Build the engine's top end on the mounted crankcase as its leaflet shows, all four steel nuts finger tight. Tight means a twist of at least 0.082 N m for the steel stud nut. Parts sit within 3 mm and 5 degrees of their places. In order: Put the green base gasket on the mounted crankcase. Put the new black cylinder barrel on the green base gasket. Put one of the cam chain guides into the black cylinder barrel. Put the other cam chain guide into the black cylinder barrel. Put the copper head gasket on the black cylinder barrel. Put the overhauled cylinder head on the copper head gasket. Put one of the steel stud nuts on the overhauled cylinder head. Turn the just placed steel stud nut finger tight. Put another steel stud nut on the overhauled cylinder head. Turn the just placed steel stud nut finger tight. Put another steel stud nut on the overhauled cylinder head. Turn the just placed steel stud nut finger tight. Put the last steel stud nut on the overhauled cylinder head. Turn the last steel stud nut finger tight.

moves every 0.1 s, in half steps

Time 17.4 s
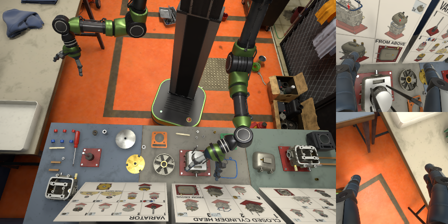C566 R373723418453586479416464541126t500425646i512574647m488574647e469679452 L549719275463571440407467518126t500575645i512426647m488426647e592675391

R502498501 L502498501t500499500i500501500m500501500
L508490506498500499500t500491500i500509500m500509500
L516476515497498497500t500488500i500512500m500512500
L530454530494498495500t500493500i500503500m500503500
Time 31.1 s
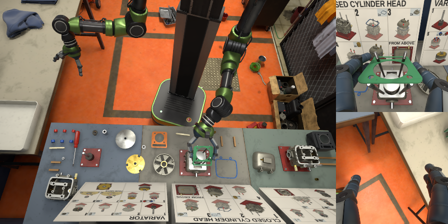C566 R373723418453586479416464541126t500425646i512574647m488574647e469679452 L549717293499552415401509507082t500549645i512451647m488449646e593681422

L502558501t500501500m500501500
L502496501
Lm500501500
hold
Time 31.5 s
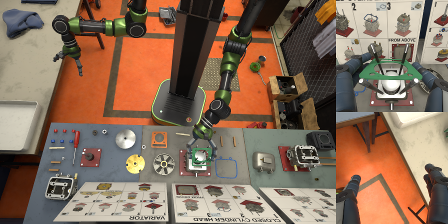C566 R373723417453586479416464541126t500425646i512574647m488574647e469679452 L549720293498552415401509507083t500550645i512451647m488450646e593681422

L503494503
hold
Lt500501500i500498500m500499500
Lt500505500i500495499m500496500
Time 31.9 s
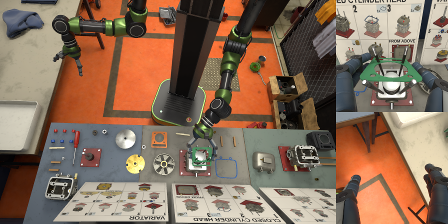C566 R373723418453586479416464541126t500425646i512574647m488574647e469679452 L549719293499552415401509507083t500551645i512450647m488450646e593681422

hold
Li500497500
hold
L501502498495500496500
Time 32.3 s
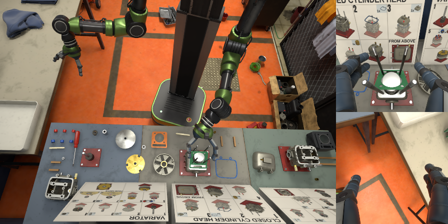C566 R373723418453586479416464541126t500425646i512574647m488574647e469679452 L549719293499552415401509507092t500555645i512446647m488447647e593681422

L502506494490502490500
L503508490487502484500
L503508487484502482500
L503506490487502487500
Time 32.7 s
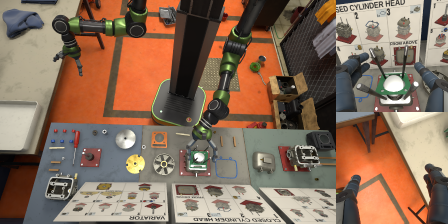C566 R373723418453586479416464541126t500425646i512574647m488574647e469679452 L549721291502545411402519507092t500555645i512446647m488446646e593681421

hold
hold
hold
L503512503501500506500t500501500i500499500m500498500
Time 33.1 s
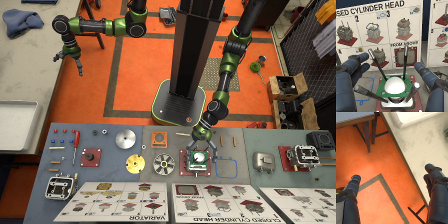C566 R373723418453586479416464541126t500425646i512574647m488574647e469679452 L550721291502544410402520507092t500555645i512446647m488446646e593681421

L502526504500500510500t500503500i500497500m500497500
L502538504501500511500m500497500
L503544503500500510500
L503546503
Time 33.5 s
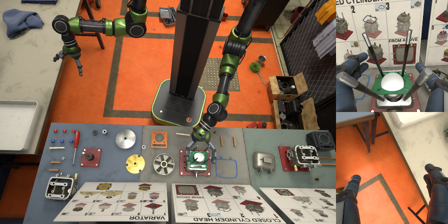C566 R373723418453586479416464541126t500425646i512574647m488574647e469679452 L549728291500544410401514507097t500558645i512443647m488444647e593681420

L503548503
L502548501
L502548501
L502546501
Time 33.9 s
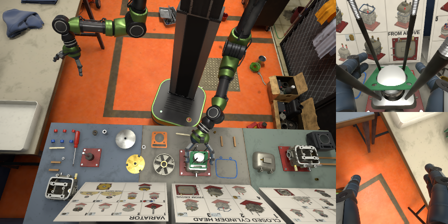C566 R373723418453586479416464541126t500425646i512574647m488574647e469679452 L549736291499544410401514507097t500558645i512443647m488443647e592681418

L503540503
L503526503
hold
hold
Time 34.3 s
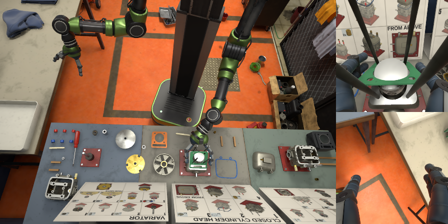C566 R373723418453586479416464541126t500425646i512574647m488574647e469679452 L550741291499544410401514507097t500558645i512443647m488443647e592681416

L502500501
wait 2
L500498503500502503500t500494500i500505500m500505500
L500498503502502504500
Lt500494500i500505500m500505500
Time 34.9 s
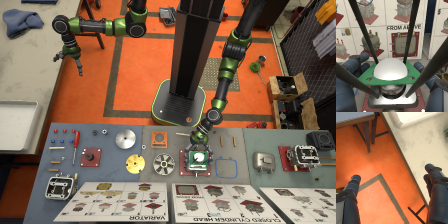C566 R373723418453586479416464541126t500425646i512574647m488574647e469679452 L549741291498544410401513508089t500553645i512447647m488447647e592681416

L502500501500500503500t500496500i500505500m500505500
Lt500496500i500503500m500503500
Lt500494500i500504500m500505500
hold
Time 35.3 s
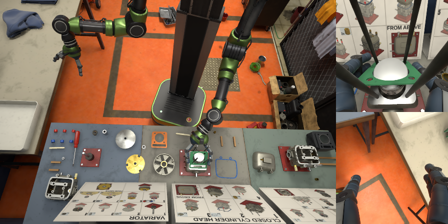C566 R373723418453586479416464541126t500425646i512574647m488574647e469679452 L549741291498544410401512508082t500550645i512451647m488449646e592681416

Lt500493500i500504500m500507500
Lt500495500i500502500m500506500
Lt500497500m500505500
Li500499500
Lt500498500m500504500
L502494501i500498500
L502488501t500499500
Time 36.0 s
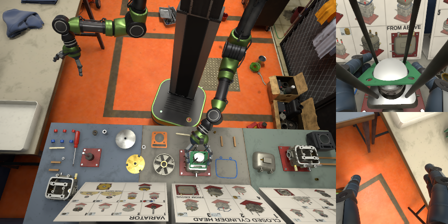C566 R373723418453586479416464541126t500425646i512574647m488574647e469679452 L549740291498544410401512508082t500550645i512453647m488448646e592681416

L502482501
L503476503
L503468503
L502464501i500499500m500503501
